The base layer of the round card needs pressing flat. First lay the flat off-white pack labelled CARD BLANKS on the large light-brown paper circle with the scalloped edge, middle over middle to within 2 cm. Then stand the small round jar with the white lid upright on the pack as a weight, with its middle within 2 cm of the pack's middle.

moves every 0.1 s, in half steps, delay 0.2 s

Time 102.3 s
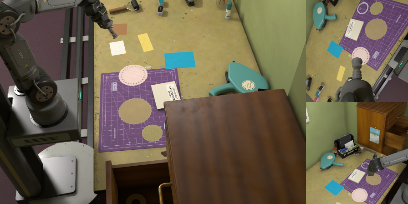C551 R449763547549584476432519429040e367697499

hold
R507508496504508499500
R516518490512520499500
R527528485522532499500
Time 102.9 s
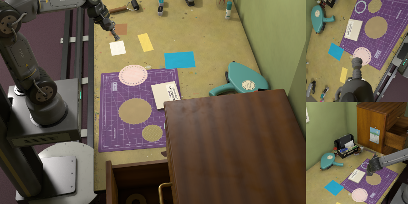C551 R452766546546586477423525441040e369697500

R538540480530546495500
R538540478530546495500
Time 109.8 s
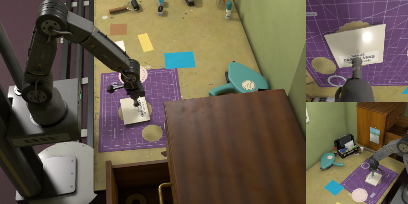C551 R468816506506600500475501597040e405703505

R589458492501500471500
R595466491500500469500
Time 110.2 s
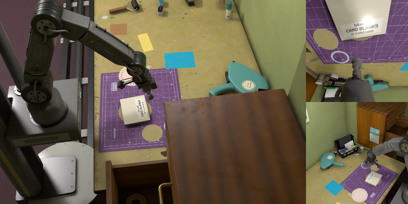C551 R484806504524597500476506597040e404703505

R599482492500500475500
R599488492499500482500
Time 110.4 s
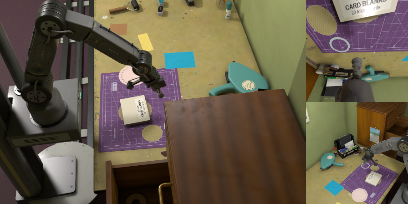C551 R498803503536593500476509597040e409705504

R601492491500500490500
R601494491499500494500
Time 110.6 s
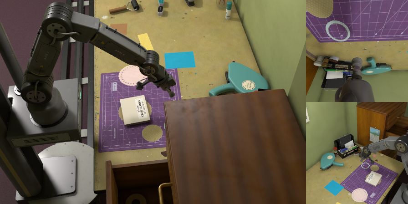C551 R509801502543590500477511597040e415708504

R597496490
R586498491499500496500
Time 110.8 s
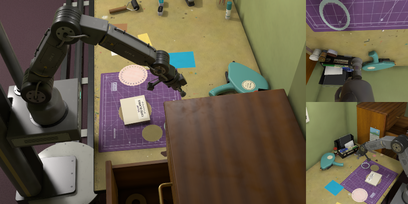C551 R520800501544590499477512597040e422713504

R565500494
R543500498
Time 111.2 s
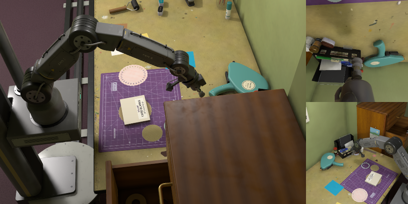C551 R535800500545589499478513597040e432721503

R500500500500500498500
hold
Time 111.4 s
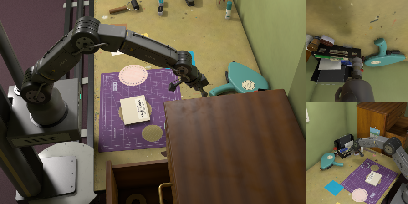C551 R535800499546589499478513597040e433722503

hold
B500499500
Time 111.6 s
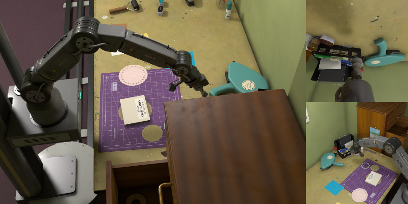C551 R535800499546589499478513597040e432721503

B500492500
B500480500
B499466500
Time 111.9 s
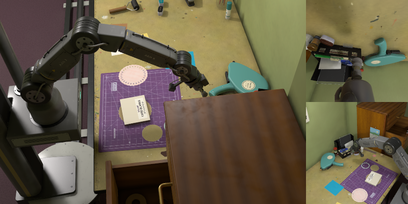C551 R535800499546589499478513597040e432721503

B499453501
B500445501
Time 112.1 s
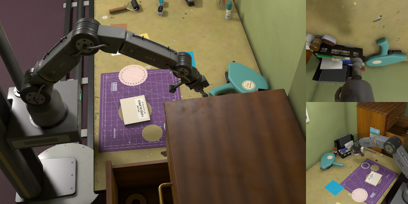C551 R536800494546589499478513597040e433721495

B499441500
B499441500
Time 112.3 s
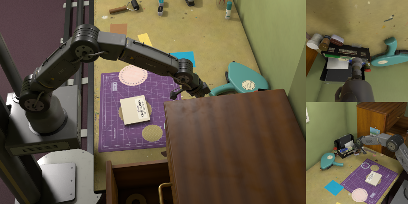C551 R537800483546589499478513597040e434721484

B500444501
B499452501
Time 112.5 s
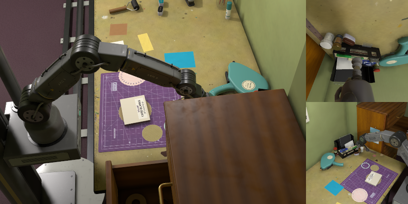C551 R538800473546589499478513597040e435721477

B499463500
B500476500
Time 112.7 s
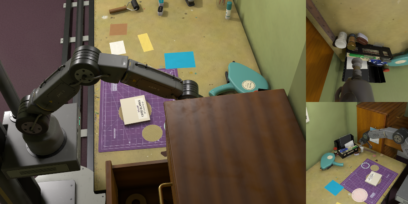C551 R540800458546589499477513597040e437721459

R500502502 B500490500
hold
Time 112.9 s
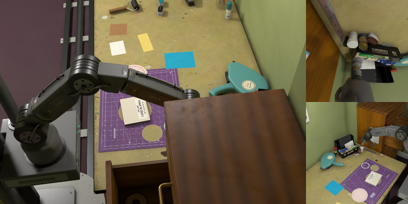C551 R540800450546589499477513597040e437721453

hold
hold
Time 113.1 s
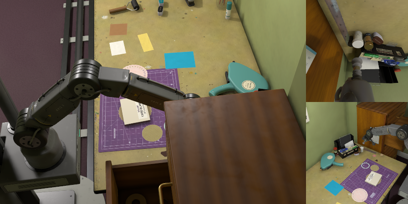C551 R540800449546589499477513597040e437721453

hold
hold
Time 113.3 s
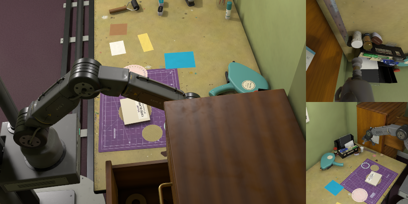C551 R540800449546589499477513597040e437721453

R506510499501500514500
R510520500500500527500
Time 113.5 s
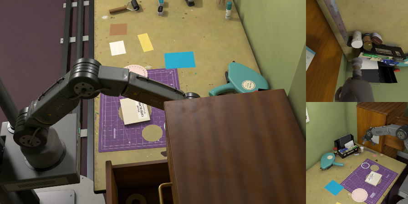C551 R540800449546589499477513597040e437721453

R515526501500500533500
R512524499500500535500
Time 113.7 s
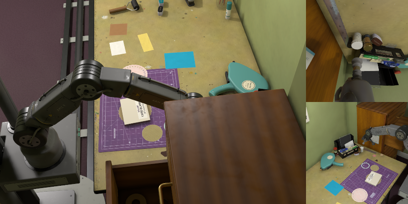C551 R541802449537593499476510597040e441726453

R514524499502500534500
R512526499502500533460
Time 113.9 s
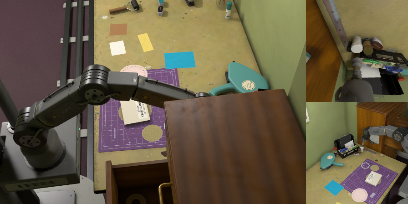C551 R543805449524597499475507597040e447733453

R510528500501500531500
R510530500500500525500
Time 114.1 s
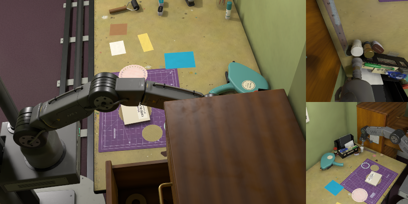C551 R544808449512599500474503597040e452742452

R508532500499500515500
R506534500
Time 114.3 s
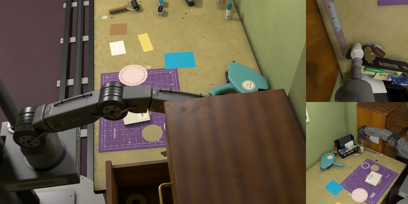C551 R545811449502600500474501597000e457753451

R504530499
R504524499
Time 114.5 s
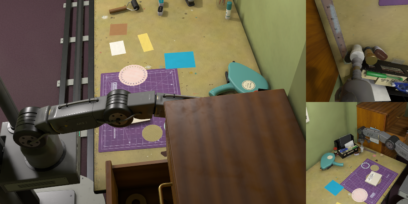C551 R546815449500600500474500597000e459759451

R502514500
hold
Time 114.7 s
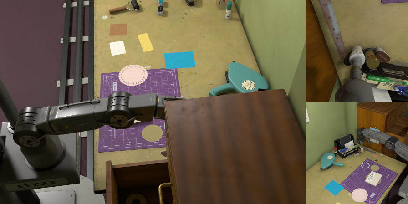C551 R546817449500600500474500597000e459759451

hold
R498486500
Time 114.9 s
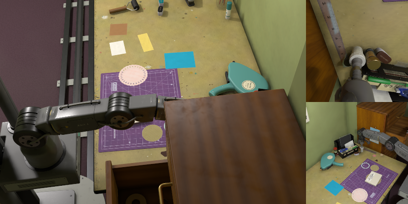C551 R546818449500600500474500597000e459760451

R496468499
R487440499
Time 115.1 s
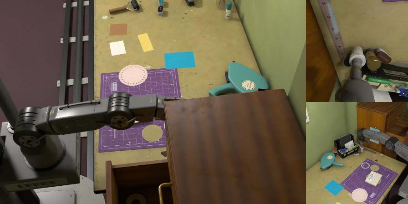C551 R546817449500600500474500597000e459760451

R480424501
R465422509501500498500
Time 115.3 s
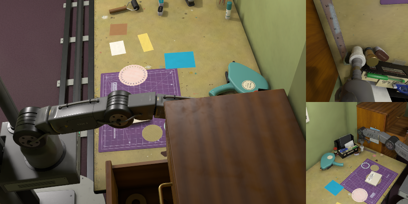C551 R545811449500600500474500597000e458755451

R453432518500500494500
R444452530501500485500
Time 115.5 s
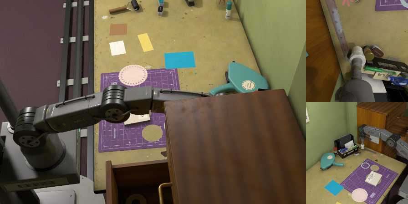C551 R543804449500600500474500597000e456751451

R440474540502500475500
R433486547503500470500
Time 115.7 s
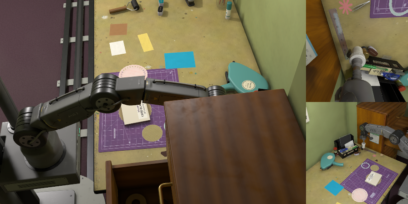C551 R537797452504600500474501597000e451739453

R427492553504500468500
R420496559505500470500
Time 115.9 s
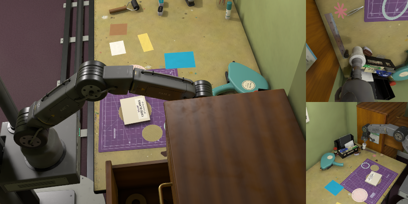C551 R529795458518598502475503597000e436720456

R414498560507500478500
R415500562506500484500
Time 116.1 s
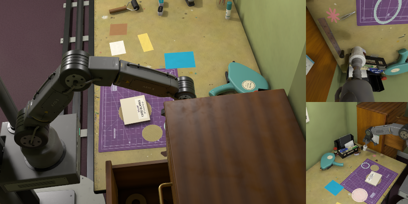C551 R522795462528596503475504597000e431716456

R415500562507498486500
R413502565507498494500
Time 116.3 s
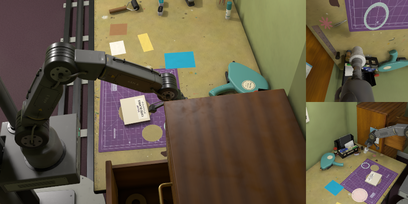C551 R513794469535593505475504597000e421709458

R413504565504498509500
R417504564502498518500
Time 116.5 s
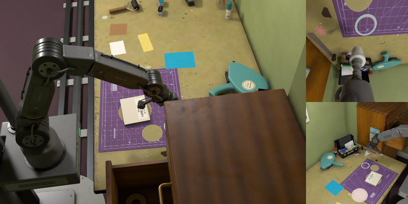C551 R501795478540591509475502597000e408703459

R416504562503500520500
R420506559500500525500
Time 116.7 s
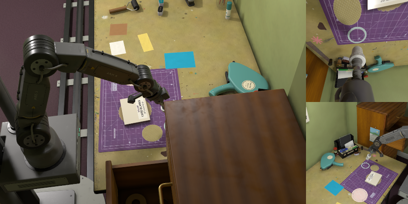C551 R491795485534593510474499597000e404702460

R427508555493500531500
R432510552488500534500
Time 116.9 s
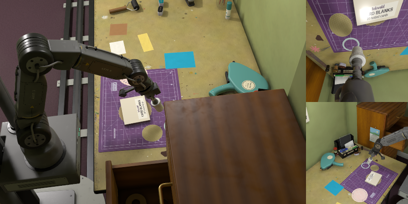C551 R482796492526596510474497597000e401701461

R434514549486500534500
R441530544490500527500
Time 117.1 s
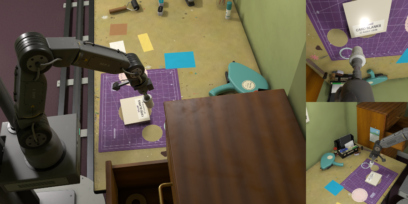C551 R475797497514599505475498597000e402701463

R453550534496500516500
R468560522498500507500
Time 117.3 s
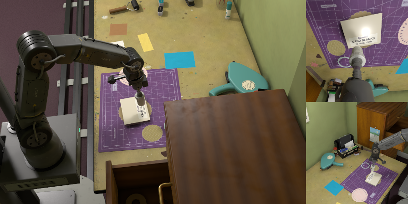C551 R468800502503600501475500597000e403702465

R484556512
R495544503
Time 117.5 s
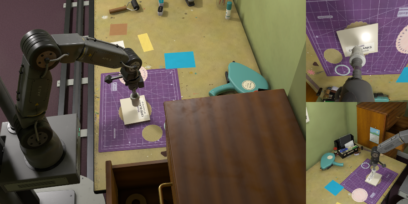C551 R464806505500600500475500597000e406703468

R500532500
R500518500
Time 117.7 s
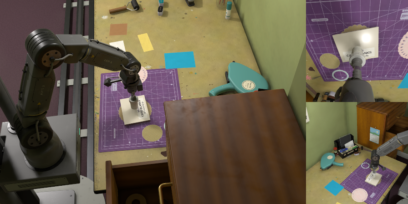C551 R464812506500600500475500597000e409705469

hold
hold
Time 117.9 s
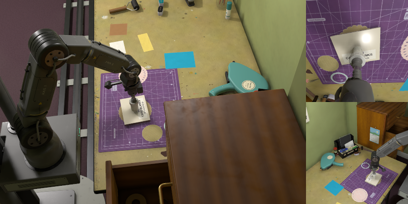C551 R464814506500600500475500597000e410705470

hold
R500496500500500500530
R500490500
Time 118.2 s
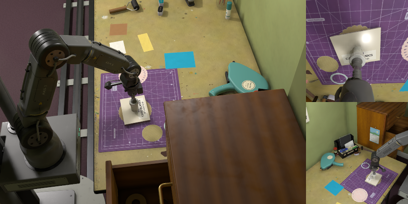C551 R464814506500600500475500597000e410705470

R500490500
R500492500
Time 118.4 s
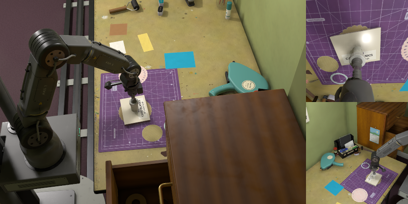C551 R464813506500600500475500597000e409705470

R500482500
R498470499
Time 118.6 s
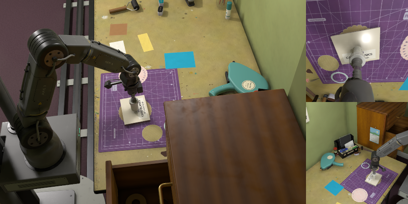C551 R464812506500600500475500597040e409705470

R493460496503500495500
R490456494508500490500
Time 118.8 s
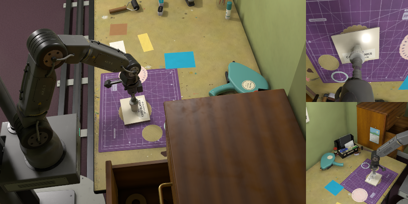C551 R464811506500600500475500597040e408704469

R488456493512500483500
R488460493517500475500
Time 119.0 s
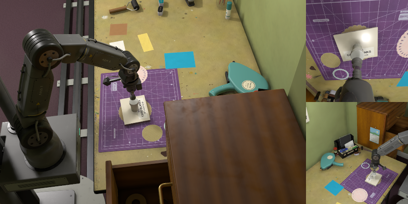C551 R463805505503600502475499597040e402702465

R488462493518500471500
R487464491516500473500
